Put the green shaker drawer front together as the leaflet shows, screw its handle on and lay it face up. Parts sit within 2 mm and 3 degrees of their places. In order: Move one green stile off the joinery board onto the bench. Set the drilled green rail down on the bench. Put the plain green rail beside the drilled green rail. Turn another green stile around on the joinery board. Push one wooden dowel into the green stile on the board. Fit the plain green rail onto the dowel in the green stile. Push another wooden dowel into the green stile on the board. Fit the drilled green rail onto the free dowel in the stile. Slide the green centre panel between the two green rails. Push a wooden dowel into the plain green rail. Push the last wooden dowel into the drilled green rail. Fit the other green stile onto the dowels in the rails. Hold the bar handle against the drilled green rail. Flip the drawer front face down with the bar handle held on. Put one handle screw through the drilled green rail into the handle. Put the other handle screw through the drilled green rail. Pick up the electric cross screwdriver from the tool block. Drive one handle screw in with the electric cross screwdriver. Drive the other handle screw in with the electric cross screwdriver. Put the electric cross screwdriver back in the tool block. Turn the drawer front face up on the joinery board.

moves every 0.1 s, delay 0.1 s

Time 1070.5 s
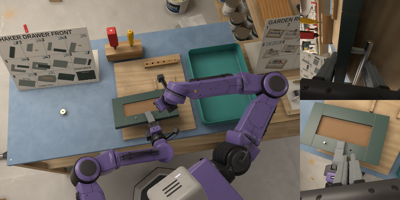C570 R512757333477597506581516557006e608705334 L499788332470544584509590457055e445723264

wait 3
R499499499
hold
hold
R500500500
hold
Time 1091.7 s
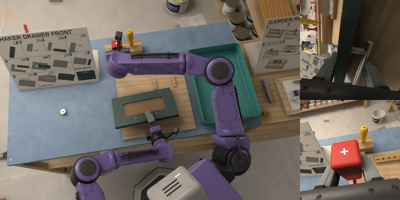C570 R469732386487573567598501518046e559686341 L499788332470544584509589456055e445723264

R527497417488499497500
R524501424490499497500
R521507435491499498500
R514518453
R509525469
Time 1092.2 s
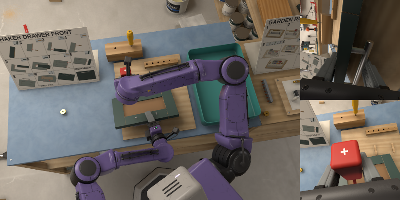C570 R479732354488582556598500520046e567682340 L499788332470544584509589456055e445724264

R504522484
hold
R500503497
hold
hold
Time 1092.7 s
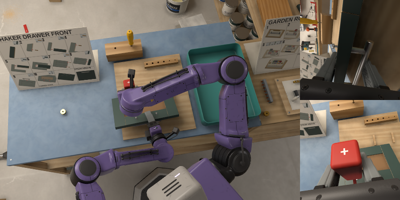C570 R481739346489584553598500520046e567684341 L499788332470544584509589456055e445723264

hold
hold
hold
hold
hold
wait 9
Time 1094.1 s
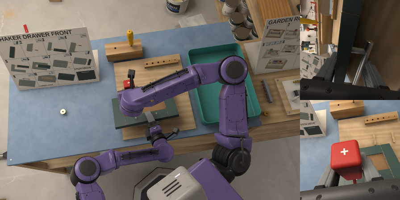C570 R481739346489584553598500520046e567684341 L499788332470544584509589456055e445723264

hold
R501501498
R501503497
R501504497
R501504497
R501503498
R501503498
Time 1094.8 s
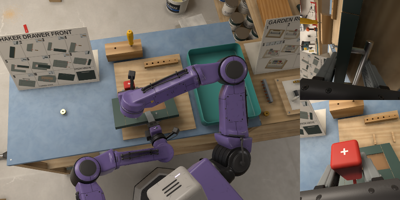C570 R481740346489584553598500520046e567684341 L499788332470544584509589456055e445723264

R501502498 L500498500
R500502497 L500497500
R500502497500500499500 L500496500
R500503497 L500495500
hold
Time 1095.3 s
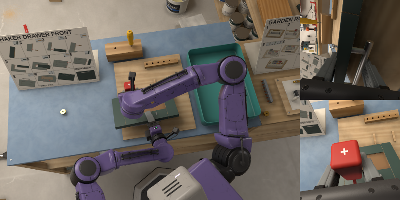C570 R481742345489584554598500520046e566684341 L499788332470545584509589456055e445723264

hold
hold
hold
hold
hold
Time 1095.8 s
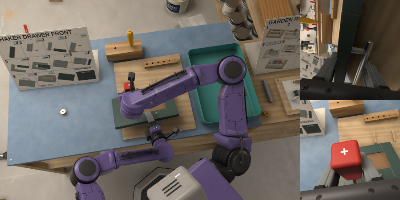C570 R481742345489584553598500520046e566685341 L499787332469545584510589456055e445723264

hold
R502503498
hold
hold
hold
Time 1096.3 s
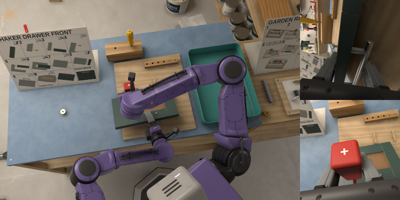C570 R481742345489584553598500520046e566685341 L499787332469545584510589456055e445723264

R501503498
hold
hold
hold
hold
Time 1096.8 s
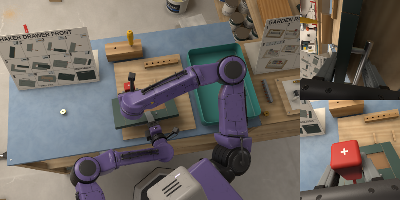C570 R481742345489584553598500520046e566685341 L499787332469545584510589456055e445723264

R501504498
hold
hold
L500496501
R502504498
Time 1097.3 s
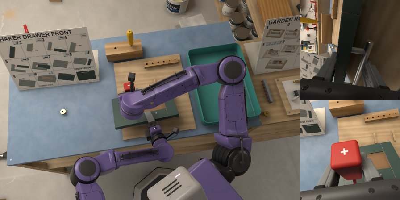C570 R481742345489584553598500520046e566685341 L499788332469545584510589456055e445723264

hold
hold
hold
hold
R501504499
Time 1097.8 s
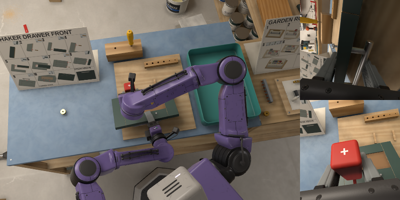C570 R481742345489584553598500520046e566685341 L499788332469545584510589456055e445723264

hold
hold
R501504498
hold
hold
